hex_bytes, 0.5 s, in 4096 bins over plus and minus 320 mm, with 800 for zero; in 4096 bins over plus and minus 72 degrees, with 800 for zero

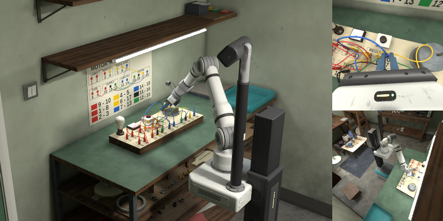R -9 1199 2769, -61 76 22, 34 0 94, 12. Base. Camera 1337, 0 40 92, 100 -1 0

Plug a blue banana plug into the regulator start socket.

7647FD8BA7F47FA7F5FFF800800800
